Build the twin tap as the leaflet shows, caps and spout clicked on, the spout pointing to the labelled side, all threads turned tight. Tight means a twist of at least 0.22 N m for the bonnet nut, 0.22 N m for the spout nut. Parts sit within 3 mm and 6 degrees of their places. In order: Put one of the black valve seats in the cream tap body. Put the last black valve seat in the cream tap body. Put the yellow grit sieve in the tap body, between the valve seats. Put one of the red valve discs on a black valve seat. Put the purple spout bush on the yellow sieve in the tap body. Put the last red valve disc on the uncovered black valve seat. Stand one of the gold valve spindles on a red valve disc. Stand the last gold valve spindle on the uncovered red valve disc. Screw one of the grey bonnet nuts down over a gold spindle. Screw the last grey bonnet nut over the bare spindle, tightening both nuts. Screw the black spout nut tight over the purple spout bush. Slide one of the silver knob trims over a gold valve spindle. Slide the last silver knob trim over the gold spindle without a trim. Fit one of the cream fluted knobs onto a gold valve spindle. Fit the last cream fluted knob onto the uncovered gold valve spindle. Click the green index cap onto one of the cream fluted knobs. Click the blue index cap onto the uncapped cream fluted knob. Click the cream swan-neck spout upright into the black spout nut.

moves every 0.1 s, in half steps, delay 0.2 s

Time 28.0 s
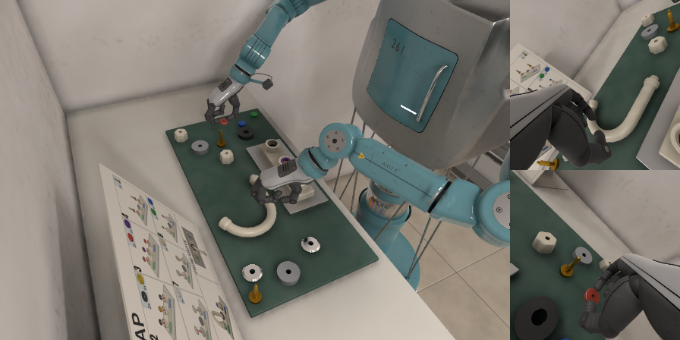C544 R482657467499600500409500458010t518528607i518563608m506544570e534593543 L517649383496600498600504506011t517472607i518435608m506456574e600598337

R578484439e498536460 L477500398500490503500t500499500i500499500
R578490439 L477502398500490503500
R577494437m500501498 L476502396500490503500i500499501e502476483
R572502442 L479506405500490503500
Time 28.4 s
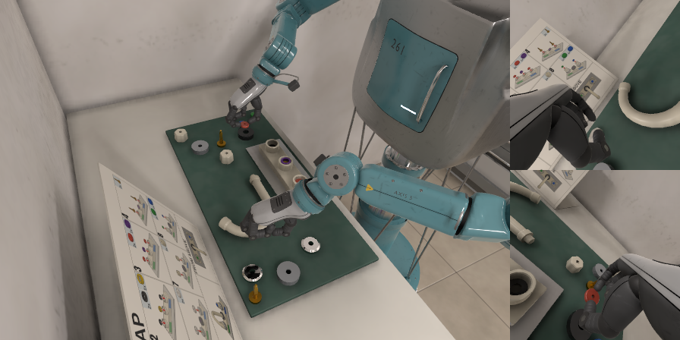C544 R500649453499600500409500458010t518528607i518563608m506544566e535599537 L511649358494600499599506514009t517470606i518436607m506457574e604594331

R562510451 L482510419500490503500
R541510467m500501498 L488510443
R518506486 L495504473499498501500
hold
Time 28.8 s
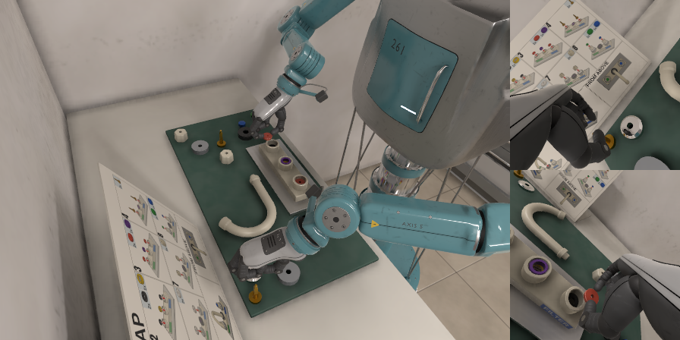C544 R515649441499600501409500458010t518529607i518563608m506545564e537609525 L506650338493600499597507521010t517471606i518435608m506456574e604590329

hold
hold
R499494501491500495500
R497492503484500491500
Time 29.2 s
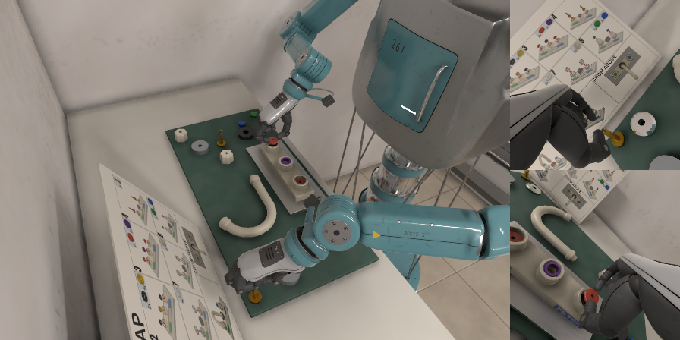C544 R517650440499600501409500458010t518529607i518563608m506545562e538610523 L506650334492600498597508522010t517471606i518435608m506456574e604590329

R499504504487500493500
R500518500t500504498i501494497
R500520500t500501499i500498499
R500514500t500499500i500501500
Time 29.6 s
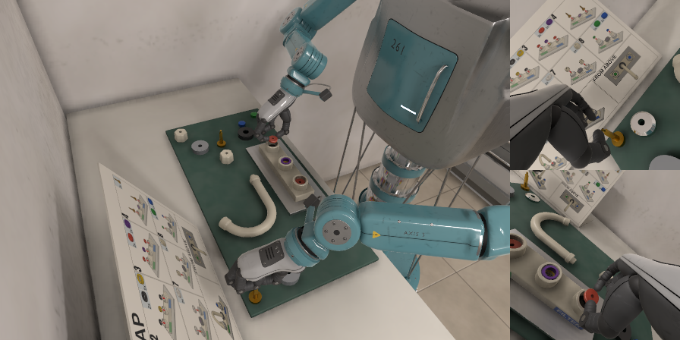C544 R517650440504600493409500458010t518529607i518563608m506545562e539609527 L506650334492600498597508522010t517471606i518435608m506456574e604590329

Rt500498500i500502500
Rt500497500i500503500
Rt499494500i499507500m500499504
R499498499t499497500i499505500m500499506
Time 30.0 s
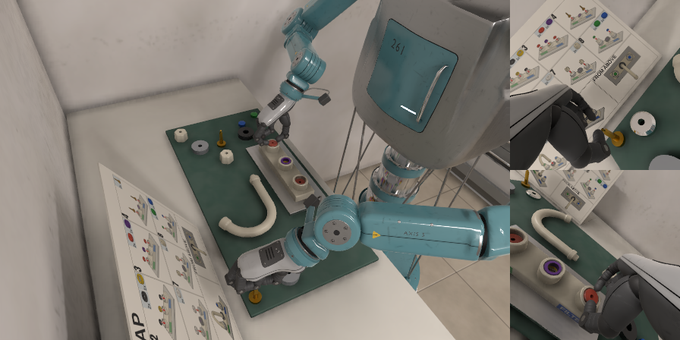C544 R517653440504600492409500458012t518528607i518564608m506545562e540609528 L506651334492600498597508522010t517471606i518435608m506456574e604590329

R490490502
R478484507500498503500t500500499i500501499m500500506
R454482515500494506500m500500506
R434486521502490507500t500503500i500496500m500499506
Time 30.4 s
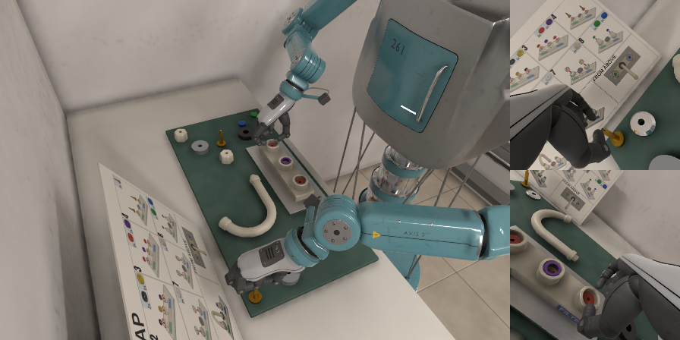C544 R517652440504600492409500458018t517523607i517570608m506544567e539609528 L506651334492600498597508522010t517471606i518435608m506456574e604590329

R419492526502488507500t500505500e470456527
R412494528502488507500i500495500
R409496528502488507500i500497500
R412500528502488507500t500499500i500499500
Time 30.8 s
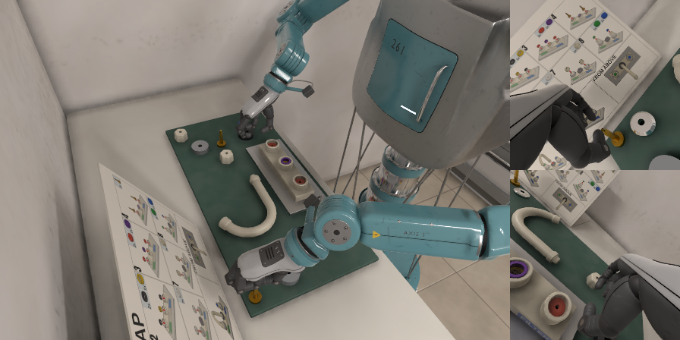C544 R504649444500600494412497452014t517526607i517567608m506543574e534602532 L506651334492600498597508522010t517471606i518435608m506456574e604590329

R426508524502490507500t500499499i500497499m500500499
R443514518502492507500t500499500i500499500m500501500
R469510510i500498499
R489504503499498501500t500503500i500497499m500500499
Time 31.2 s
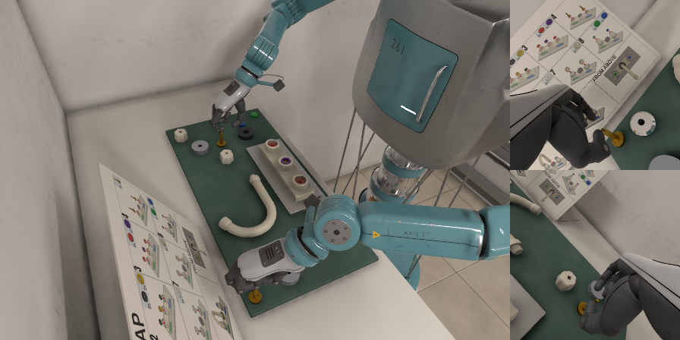C544 R487649449496600495417494445011t517528606i517565608m506543574e530596535 L506651334492600498597508522010t517471606i518435608m506456574e604590329

R499500501t501500500i500500499m499500500
Rt501502500i500501500m500500501
R500502500m500500501 L500502500
R501510499t500501500 L499510501500498500500
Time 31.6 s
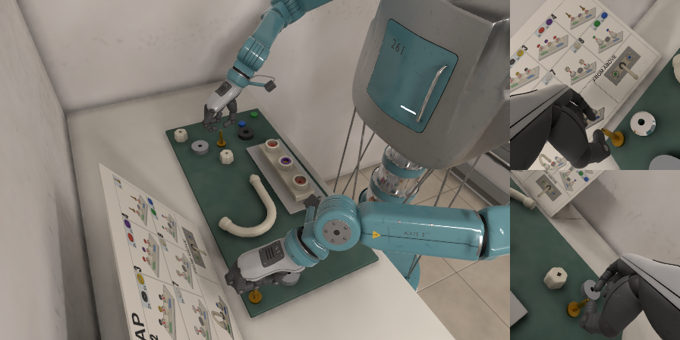C544 R481651451494600495419492443009t517528606i518562607m506544574e530595536 L506651334492600498597508522010t517471606i518435608m506456574e604590329

R503520500501500501500 L500520503
R501526501 L502526504500496500500
R500526500 L502526504
R500522500 L500522503
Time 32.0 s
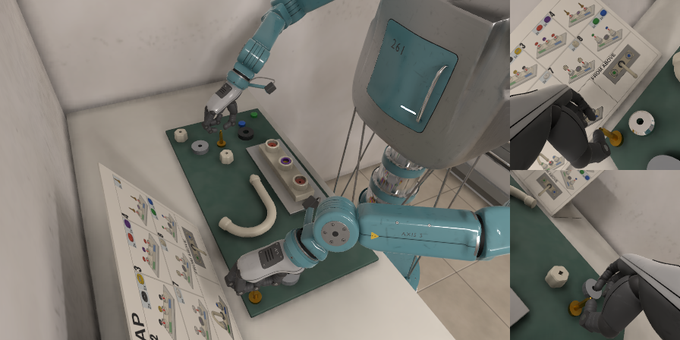C544 R481652451493600495419492443009t518530606i518564607m506544574e531596535 L506652335492600498597508523010t517471606i518435608m506456574e603591329

R500518500t500503500i500498500 L500518500t500497500i500503500
R500512500t500505500i500496500 L500512500t500495500i500505500
L500506500i500505500
Ri501496500 Li501505500
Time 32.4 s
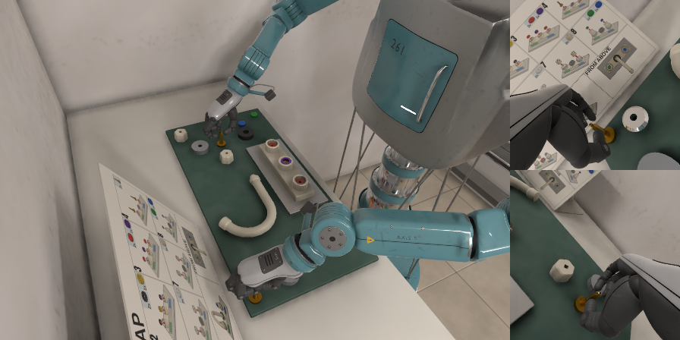C544 R481657451493600495419492443009t518530606i518564607m506544574e532598534 L506657335492600498597508524009t517470606i518436608m506456574e603593331

Rt500502500i501496500 Li501505500
Ri501496500 Lt501499500i501505500
Rt500502500i500496500 Lt500498500i500505500
Rt500502500i500496500 Lt500497500i500505499
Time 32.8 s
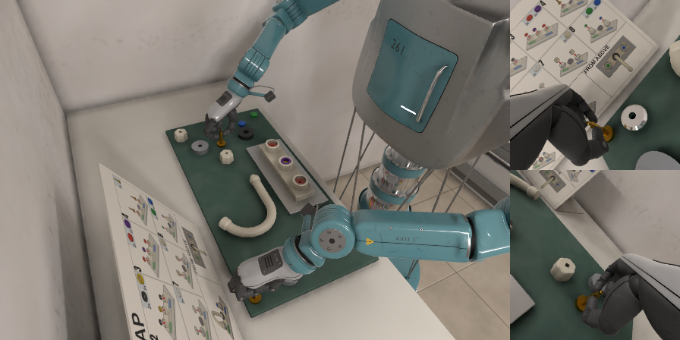C544 R481658451493600495419492443001t518535606i519559607m506543574e532598534 L506658335492600498597508524002t517466606i519442608m506456574e603594331

Rt500503500i500496500 Lt500499500i500501499
Rt500499500i500499500 Lt500500499i500502498
R501500499t500501498i500498498m500500499 Lt501498497i501504497m500500497
R504492498t501503497i501497497m500500497 L502492504500502500500t501496497i501506497
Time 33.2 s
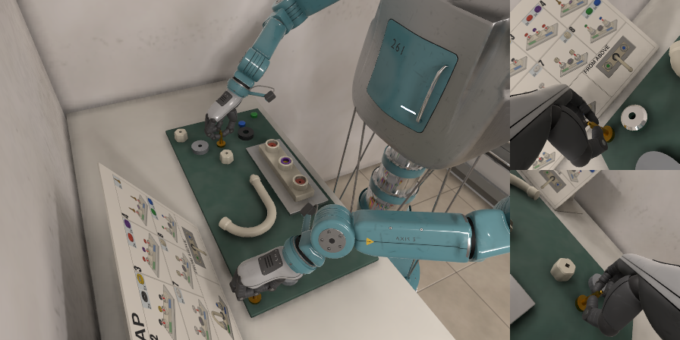C544 R481658451493600495419492443000t518536607i519556608m506543574e532598534 L506658335492600498597508524000t517464607i519446608m506456574e603594331

R511480497500502500500t501505497i501496497 L503482511500506500500i501505498m500500497
R529470492500506500500t501505498i501495498m500500497 L511478526499514501500t501494498i501505498m500500497
R553464484500508500500t500505498m500500497 L519478547500524500500m500500497
R575458474500510500500m500500497 L527480563500532500500m500500497
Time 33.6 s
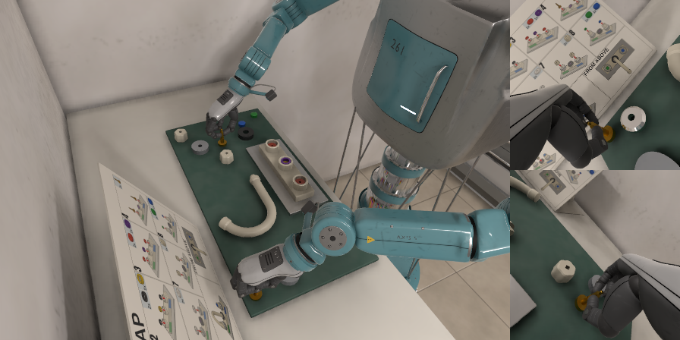C544 R482656451493600495418492443000t518536605i519555607m506543572e532598535 L506656336492600498597508522000t518465606i519447607m507456571e603593331

R591456469500512500500m500500497e509522484 L527478571500534500500m500500497e515482484
R598460467500514500500t501506498m500500497e510530471 L529480575501536499500
R595464468500514500500 L529480572501538499500t500494497m500500497
R586474471500512500500m500500497 L529482572500538500500
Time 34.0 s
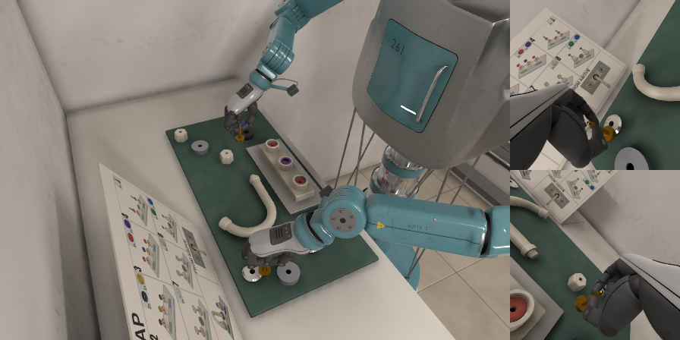C544 R497648446493600496414491449000t518536606i519554607m506544569e534601533 L511652349491600499600509501000t518464606i519447608m507456568e607591328

R571486476501510499500 L527482574500536500500m500500497
R542494487501506499500i501495497m500500497 L527482577503536500500
R515500495 L529484575501536499500
L529484575500538500500i501506497m500499499
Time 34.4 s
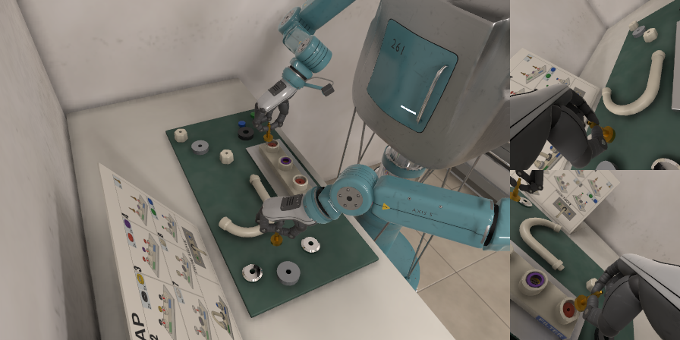C544 R515642440492600496410491457000t518537606i519554608m506544565e537609525 L517648364491600501596509474000t517464606i519447608m507456565e608588326

Rm500501499 L527484577500538500500
L529486575501536499500
L529486575501536499500
L530486577500538500500
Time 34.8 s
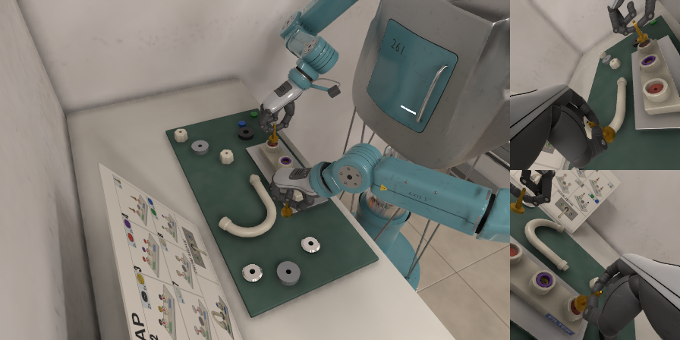C544 R517642439492600496410492458000t518537606i519554608m506544563e538610523 L523644381492600504585509449000t517464606i519447608m507456563e606587326

L529490575500536500500
L527494571501534499500e468496514
L524498560501530499500e471496514
L513500536500518500500e482498511
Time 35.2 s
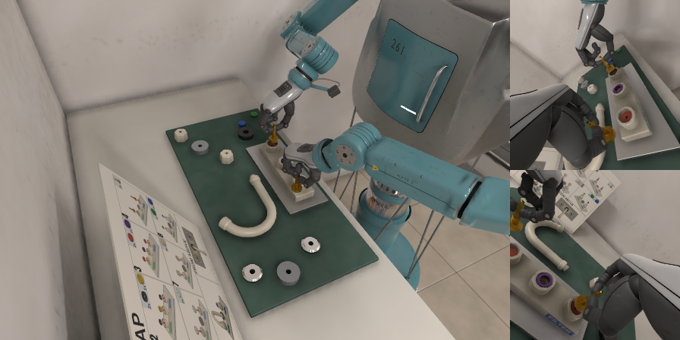C544 R517642439492600496410492458000t518537606i519554608m506545563e538610523 L530642397493600506569508428000t517464606i519447608m507455563e601587328

L505500513
hold
hold
hold
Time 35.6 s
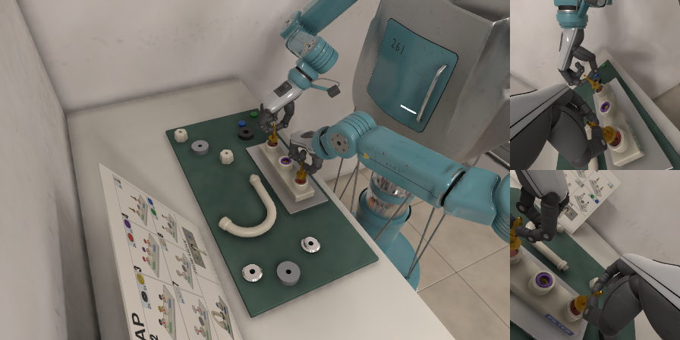C544 R517642439492600496410492458000t518537606i519554608m506545563e538610523 L533642406495600506558508419000t517464606i519447608m507455563e597586330

hold
R499498501503500503500 L500510500503500506500
R499500501506500505500 L501520501506500508500
R500508500 L503522500503500506500
R500518500 L500518500t501496498i501504497
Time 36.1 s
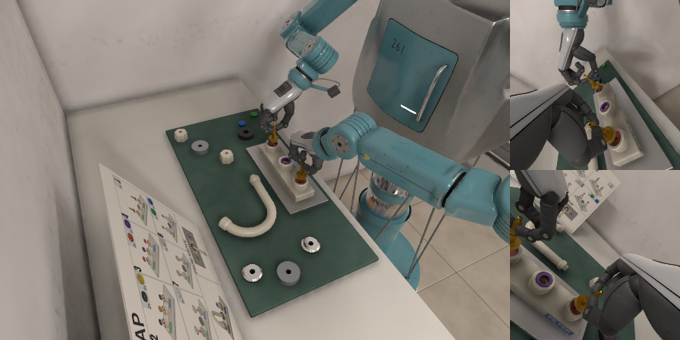C544 R517642439492600497410492458000t518537606i519554608m506545563e538610523 L533642406494600507558509419000t517464606i519447608m507455563e598587330

R501520501 L499512501t500499499i500501499
R500518500t501504498i501496498 L500510500t500501500i500499500
R500512500t500501499i500499499 Lt500502500
R500508500t500499500i500501500 Lt500502500i500498500
